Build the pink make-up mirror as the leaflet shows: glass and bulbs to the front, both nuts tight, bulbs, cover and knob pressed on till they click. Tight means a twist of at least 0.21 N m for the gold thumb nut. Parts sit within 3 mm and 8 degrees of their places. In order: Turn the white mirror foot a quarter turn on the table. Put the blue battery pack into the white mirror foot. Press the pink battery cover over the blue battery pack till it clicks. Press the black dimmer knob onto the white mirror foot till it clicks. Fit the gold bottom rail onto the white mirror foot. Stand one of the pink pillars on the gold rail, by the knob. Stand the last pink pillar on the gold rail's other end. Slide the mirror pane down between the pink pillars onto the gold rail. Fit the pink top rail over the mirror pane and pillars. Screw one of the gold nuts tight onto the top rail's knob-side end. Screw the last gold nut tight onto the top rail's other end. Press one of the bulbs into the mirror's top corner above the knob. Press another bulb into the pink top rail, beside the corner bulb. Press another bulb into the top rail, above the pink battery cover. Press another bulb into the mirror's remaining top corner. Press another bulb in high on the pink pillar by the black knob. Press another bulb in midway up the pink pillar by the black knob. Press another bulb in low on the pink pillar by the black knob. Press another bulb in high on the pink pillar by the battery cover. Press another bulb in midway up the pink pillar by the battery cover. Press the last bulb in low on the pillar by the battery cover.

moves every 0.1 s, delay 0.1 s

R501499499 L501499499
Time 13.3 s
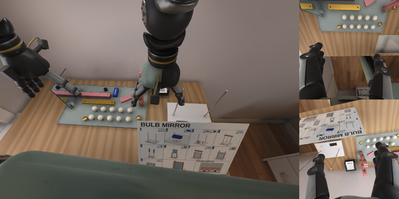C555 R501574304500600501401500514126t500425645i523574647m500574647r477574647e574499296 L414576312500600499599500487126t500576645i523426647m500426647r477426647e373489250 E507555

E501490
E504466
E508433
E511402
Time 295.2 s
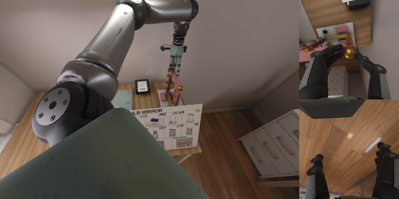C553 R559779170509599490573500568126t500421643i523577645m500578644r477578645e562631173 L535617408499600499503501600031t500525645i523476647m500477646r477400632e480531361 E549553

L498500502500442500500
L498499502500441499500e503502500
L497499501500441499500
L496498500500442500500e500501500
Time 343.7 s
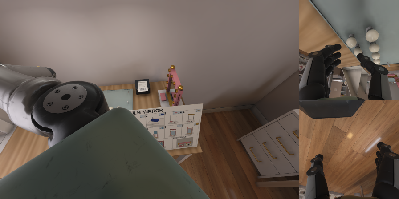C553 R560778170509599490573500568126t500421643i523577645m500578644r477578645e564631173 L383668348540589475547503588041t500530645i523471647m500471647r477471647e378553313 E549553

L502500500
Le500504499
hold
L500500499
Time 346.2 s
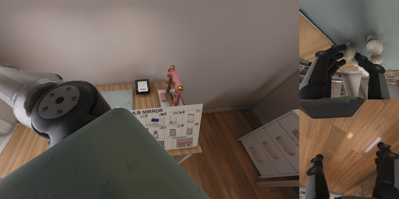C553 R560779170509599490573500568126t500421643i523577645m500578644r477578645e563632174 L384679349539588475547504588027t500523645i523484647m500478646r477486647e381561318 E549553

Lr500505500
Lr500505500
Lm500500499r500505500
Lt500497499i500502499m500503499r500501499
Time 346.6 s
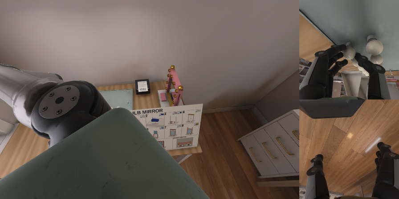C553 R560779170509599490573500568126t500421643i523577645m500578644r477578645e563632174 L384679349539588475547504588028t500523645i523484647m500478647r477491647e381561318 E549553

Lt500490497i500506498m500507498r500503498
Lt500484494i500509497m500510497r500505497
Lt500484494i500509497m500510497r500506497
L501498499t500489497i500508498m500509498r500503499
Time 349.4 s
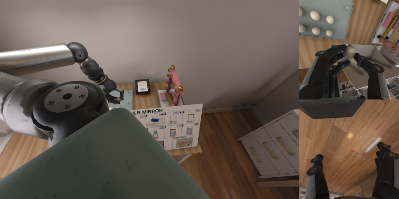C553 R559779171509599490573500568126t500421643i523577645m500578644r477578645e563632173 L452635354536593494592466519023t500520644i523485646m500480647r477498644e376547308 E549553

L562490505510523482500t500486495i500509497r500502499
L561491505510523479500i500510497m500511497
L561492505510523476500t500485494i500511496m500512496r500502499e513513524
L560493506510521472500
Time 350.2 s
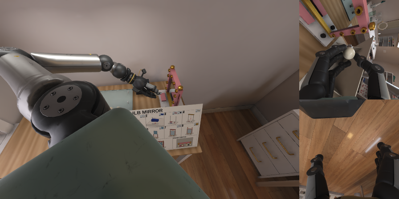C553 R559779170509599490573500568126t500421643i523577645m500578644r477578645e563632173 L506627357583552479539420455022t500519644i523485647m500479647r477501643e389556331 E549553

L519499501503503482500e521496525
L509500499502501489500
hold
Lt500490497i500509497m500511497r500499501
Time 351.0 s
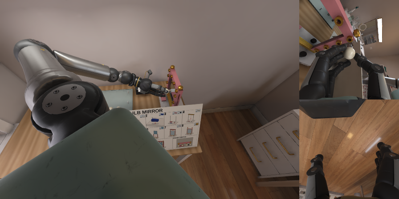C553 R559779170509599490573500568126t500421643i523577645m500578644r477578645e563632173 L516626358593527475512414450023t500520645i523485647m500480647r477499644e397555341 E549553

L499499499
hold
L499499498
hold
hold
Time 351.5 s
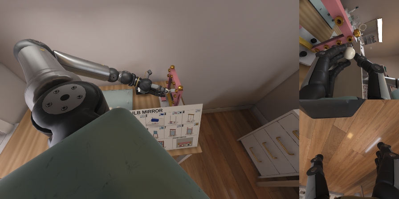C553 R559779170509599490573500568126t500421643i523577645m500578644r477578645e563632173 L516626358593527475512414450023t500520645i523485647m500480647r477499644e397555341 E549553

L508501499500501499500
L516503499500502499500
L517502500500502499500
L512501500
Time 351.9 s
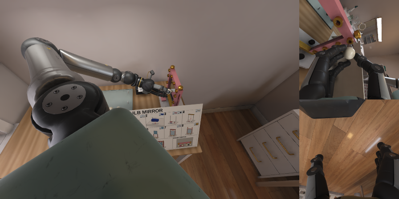C553 R559779170509599490573500568126t500421643i523577645m500578644r477578645e563632173 L520627358593526473510414450023t500520645i523485647m500480647r477499644e401556345 E549553

L507500499
L505498498
hold
hold
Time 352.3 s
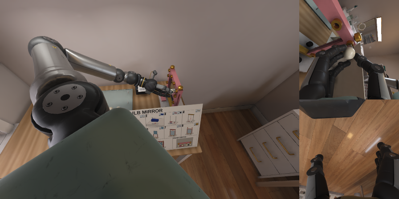C553 R559779170509599490573500568126t500421643i523577645m500578644r477578645e563632173 L524627358593526473509414450023t500520645i523485647m500480647r477499644e404556347 E549553

hold
L502499499
L504499499
L505499499
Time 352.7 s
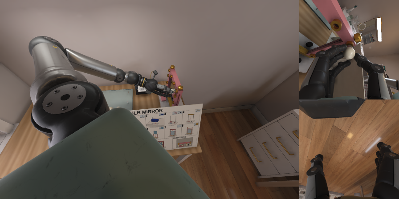C553 R559779170509599490573500568126t500421643i523577645m500578644r477578645e563632173 L524627358593526473509414450023t500520645i523485647m500480647r477499644e405556348 E549553

L504499499
hold
Lt500488496m500511496r500501500
Lt500487495i500510496m500512496r500502499
Lt500485495i500511496m500513496
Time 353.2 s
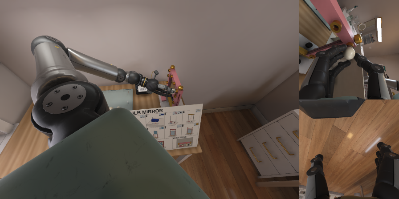C553 R560779170509599490573500568126t500421643i523577645m500578644r477578645e563632173 L525627359593526473510414450022t500520645i523485647m500480647r477500643e406556349 E549553

Lr500502499
L500499498
L498499498
Lt500488496i500510497m500511497r500499501
Lt500491497i500509497m500510497r500498501
hold
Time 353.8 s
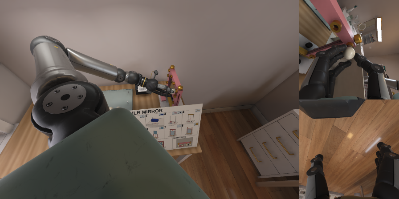C553 R559779170509599490573500568126t500421643i523577645m500578644r477578645e563631173 L525627358593526473509414450022t500520645i523485647m500480647r477500644e405556348 E549553

hold
Lt500495498i500504498m500505498
L500499499t500499500i500501500m500500501r500501500
Lt500501500i500499500m500499500r500500499
Lr500499500
Lt500501500i500499500m500499500
Li500499500m500499500r500498501
Lt500505500i500494500m500495500r500494501
Lt500510499i500489499m500493499r500485502
Lt500512499i500488499m500491499r500482502
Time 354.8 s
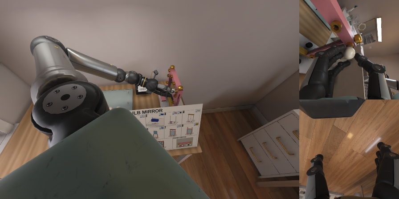C553 R559779170509599490573500568126t500421643i523577645m500578644r477578645e563632173 L525627359593526473510414450029t500523645i523482647m500476647r477497644e405556348 E549553

Lt500507500i500492500r500480502
L500498498t500502500m500497500r500485501
Lt500499500i500499500m500501500
Lm500502500
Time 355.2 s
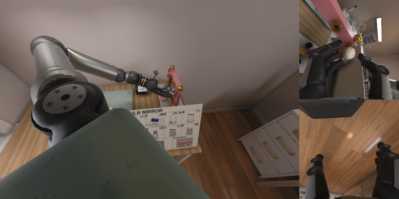C553 R559779170509599490573500568126t500421643i523577645m500578644r477578645e563632173 L525627358593526473510414450046t500532645i523471647m500468646r477474647e405556348 E549553

Lm500502500r500498500
hold
Lm500501500
L493499498
L482499496
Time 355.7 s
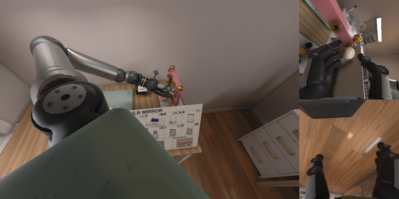C553 R559779170509599490573500568126t500421643i523577645m500578644r477578645e563631173 L525627358593526473509414450043t500531645i523471647m500470646r477471647e405556348 E549553

L469500495497499502500e481496484
L458502495493498505500
L453505495486497511500
L454508496478495517500
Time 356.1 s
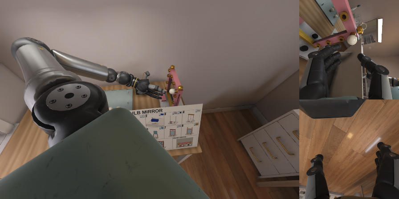C553 R559779170509599490573500568126t500421643i523577645m500578644r477578645e563632173 L507628357591531473519410461043t500531645i523471647m500471646r477471647e394553338 E549553

L453510496473492521500
L451511496472490523500
L449511496474488524500e485489479
L446512495474486525500e487490480
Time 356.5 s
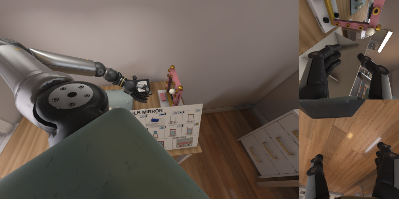C553 R559779170509599490573500568126t500421643i523577645m500578644r477578645e563632173 L489633356583547470548412496043t500531645i523471647m500471646r477471647e388549331 E549553

L444512494476485524500
L441513494477484523500
L442514493480483522500
L442515493482483522500
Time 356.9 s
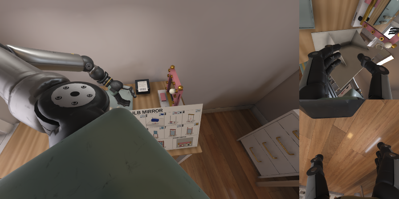C553 R560779170509599490573500568126t500421643i523577645m500578644r477578645e563632173 L463639355570564469571440538043t500531645i523471647m500471646r477471647e383543323 E549553

L442516493484483521500e496489491
L441518493486483519500e497493492
L443519494489484517500e498495494
L443521493491485516500e499497496
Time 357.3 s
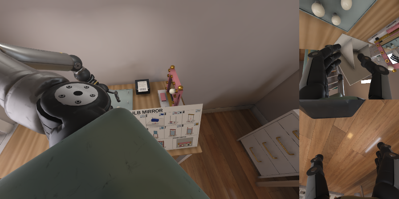C553 R560779171509599490573500568126t500421643i523577645m500578644r477578645e563631174 L437647353557577470570473566043t500531645i523471647m500471646r477471647e381538318 E549553

L444523493492485515500
L445526493493486514500
L449528494495487512500
L454527495497489510500
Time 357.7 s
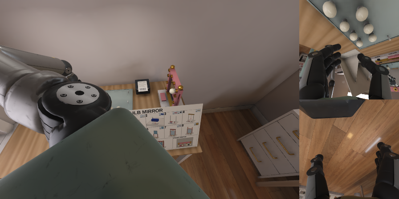C553 R560778171509599490573500568126t500421643i523577645m500578644r477578645e564631173 L413658351546584472557496582043t500531645i523471647m500471646r477471647e381538318 E549553

L463523495498492508500
L474517496499495505500
L486510498500497503500
L495504499
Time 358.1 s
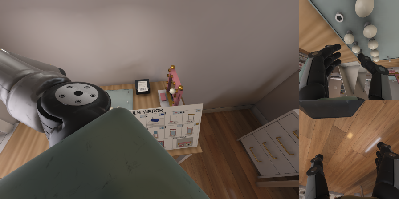C553 R560778170509599490573500568126t500421643i523577645m500578644r477578645e564631173 L398668349541588475547504588043t500531645i523471647m500471646r477471647e382542320 E549553

hold
hold
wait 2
L501511499e500509503
L501522499e503518508
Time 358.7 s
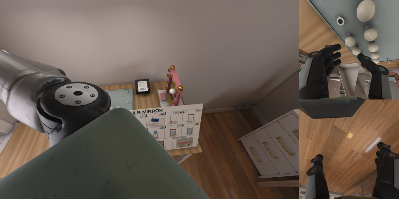C553 R560778170509599490573500568126t500421643i523577645m500578644r477578645e564631173 L397668349540588475547504588043t500531645i523471647m500471646r477471647e382542320 E549553

L501524500500500500500
L500519500
L500510499500500501500
L500503499
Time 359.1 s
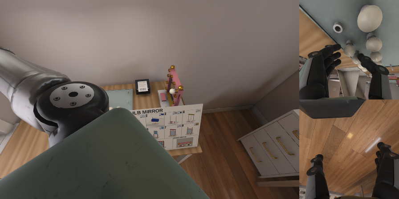C553 R560779170509599490573500568126t500421643i523577645m500578644r477578645e563631173 L398678349540588475547504588043t500531645i523471647m500471646r477471647e384549324 E549553

hold
hold
Lt500499500i500502500m500501500r500502500
Lt500495500i500505500m500505500r500505500
Li500505500
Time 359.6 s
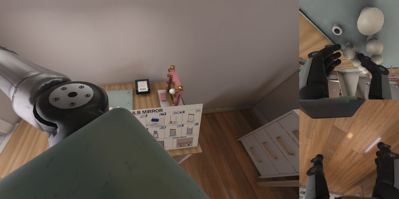C553 R560779170509599490573500568126t500421643i523577645m500578644r477578645e563631173 L397679349539588475547504588042t500531645i523471647m500471646r477472647e384550324 E549553

Lt500496500i500505500m500505500r500505500
Lt500496500i500505500m500505500r500505500
Lt500496500i500505500m500505500r500505500
Lt500496500i500505500m500505500r500505500
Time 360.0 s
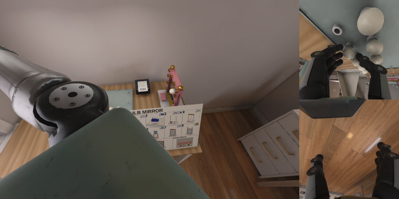C553 R560779170509599490573500568126t500421643i523577645m500578644r477578645e563631173 L397679349539588475547504588032t500526645i523477647m500477646r477478647e384550324 E549553

Lt500496500i500505500m500505500r500505500
Lt500496500i500505500m500499500r500505500
Lt500501500i500505500m500499500r500505500
Li500505500r500505500
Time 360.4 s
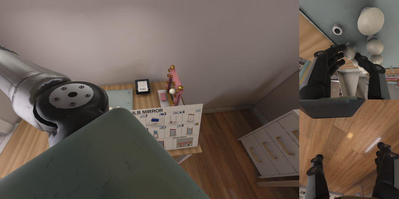C553 R560779170509599490573500568126t500421643i523577645m500578644r477578645e563631173 L397679349539588475547504588026t500522645i523483647m500479647r477484647e384550324 E549553

Li500500499r500505500
Li500499500r500505500
L501499499r500505500
Lr500505500
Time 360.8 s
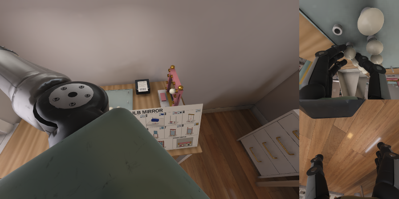C553 R560779170509599490573500568126t500421643i523577645m500578644r477578645e563631173 L397679349539588475547504588028t500524645i523484647m500479647r477490647e384550324 E549553

Lr500505500
Lt500494499i500504499m500504499r500502499
Lt500499500i500502500m500502500r500501500
Li500505500m500505500r500501500
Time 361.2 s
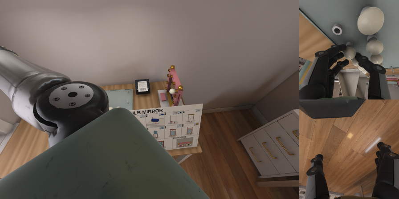C553 R560779170509599490573500568126t500421643i523577645m500578644r477578645e563631173 L398679349539588475547504588025t500523645i523485647m500480647r477495646e384550324 E549553

Lt500495499i500503499m500503499r500503499
Lt500488496i500506497m500506498r500506497
Lt500482493i500508496m500508497r500508496
L500497499t500484494
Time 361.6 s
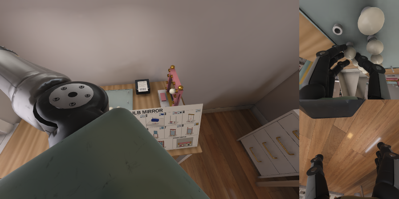C553 R560779170509599490573500568126t500421643i523577645m500578644r477578645e563631173 L398679349539588475547504588024t500522645i523486647m500481647r477497645e384549324 E549553

L500487499i500510497m500510497
L500477499i500511496m500511496
L500473499r500501500
L501476499
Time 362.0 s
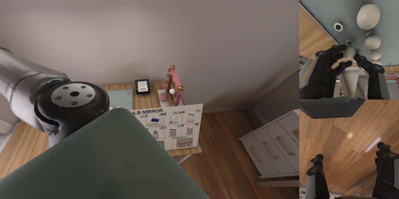C553 R560779170509599490573500568126t500421643i523577645m500578644r477578645e563631173 L397674349539588475547504588022t500520644i523485647m500480647r477503643e383546322 E549553

L501486499
hold
L500499500
hold
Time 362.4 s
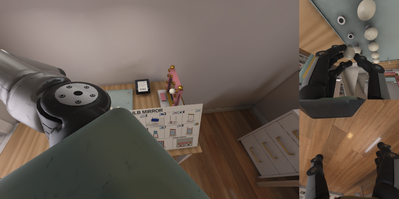C553 R560779171509599490573500568126t500421643i523577645m500578644r477578645e563632174 L397668349539588475547504588022t500520644i523485647m500480647r477504643e382542320 E549553

L501497500500501499500
L504488504501505497500
L508476510503510494500e502492502
L517464516504516489500e504488505
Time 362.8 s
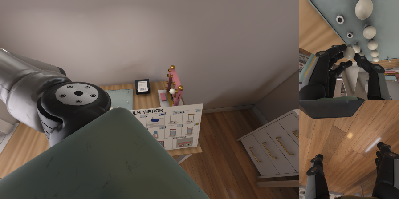C553 R560779170509599490573500568126t500421643i523577645m500578644r477578645e563631173 L398665350541588474550503587022t500520644i523485647m500480647r477504643e382541321 E549553

L525457521505520485500
L536456523504522481500
L543459524503521479500
L550465523501519478500
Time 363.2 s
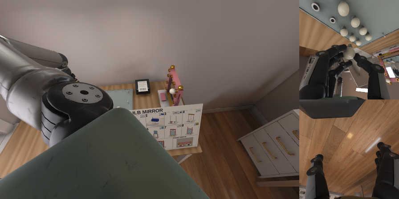C553 R560779171509599490573500568126t500421643i523577645m500578644r477578645e564631173 L409648359550580467570485570022t500520644i523485647m500480647r477504643e386535325 E549553

L553470521500517478500
L545480515500512481500
L534487509499507486500
L528490507499506489500e514515520
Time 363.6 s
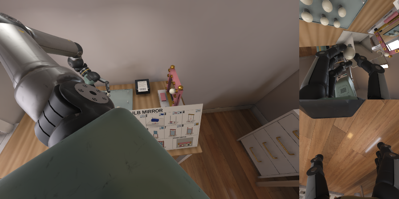C553 R559779170509599490573500568126t500421643i523577645m500578644r477578645e563631173 L431635367564561453576460551022t500520644i523485647m500480647r477504643e397537339 E549553

L528490507499506489500
L534491507499505487500
L541491507498505485500
L548490509498505483500
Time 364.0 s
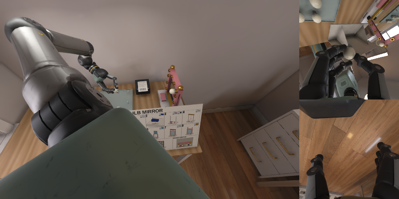C553 R560779170509599490573500568126t500421643i523577645m500578644r477578645e563632173 L443631371568551447573449546022t500520644i523485647m500480647r477504643e402542345 E549553

L555491509497503481500
L560491509497502480500
L562493508498499479500
L564496507498497478500
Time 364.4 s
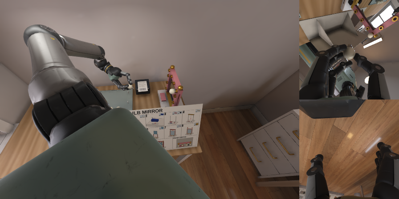C553 R559779170509599490573500568126t500421643i523577645m500578644r477578645e563632173 L466627374576528441559433545022t500520644i523485647m500480647r477504643e407549349 E549553

L567498505499494478500
L565500502500491479500
L556502498501488482500
L546502495502487485500
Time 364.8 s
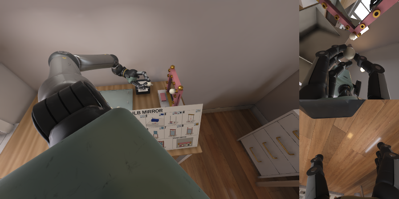C553 R559779170509599490573500568126t500421643i523577645m500578644r477578645e563631173 L498626376586497449527418550022t500520644i523485647m500480647r477504643e411581346 E549553

L536501494502487487500
L529501493503488489500
L520501494503490493500
L509500496502494497500
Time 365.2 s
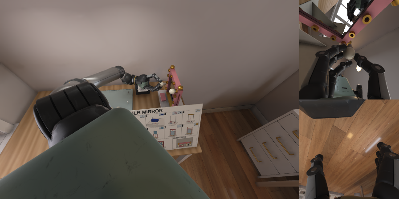C553 R559779170509599490573500568126t500421643i523577645m500578644r477578645e563632173 L512626374591483462505414551022t500520644i523485647m500480647r477504643e413598337 E549553

hold
L500499499
hold
L504499499t500487496i500512496m500512496
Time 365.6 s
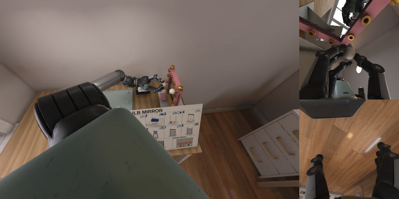C553 R559779170509599490573500568126t500421643i523577645m500578644r477578645e563632173 L514626373593481467500413549022t500520644i523485647m500480647r477504643e412602333 E549553

L512499501
L517499502
L515499501501500499500
L511498500
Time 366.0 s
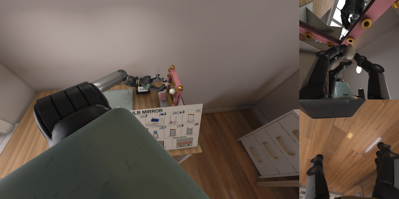C553 R559779170509599490573500568126t500421643i523577645m500578644r477578645e563632173 L520626374592481467500413549022t500520644i523486647m500480647r477504643e416603335 E549553

L507498500500499500500
L505499499
hold
hold
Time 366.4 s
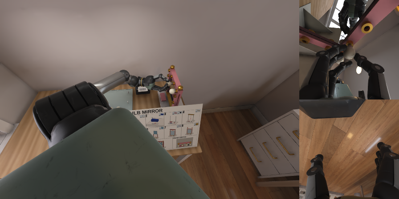C553 R559779170509599490573500568126t500421643i523577645m500578644r477578645e563632173 L522626375593481467499413549022t500520644i523486647m500480647r477504643e417604334 E549553

hold
L501499499
L503499499
L505499499
L505499499
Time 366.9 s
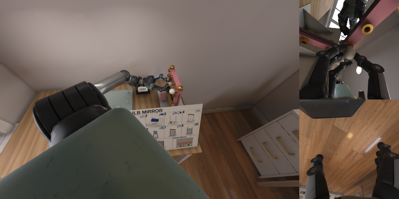C553 R559779170509599490573500568126t500421643i523577645m500578644r477578645e563632173 L523626375593481468499413549022t500520644i523486647m500480647r477504643e418605335 E549553

hold
hold
L500498499
L499498499
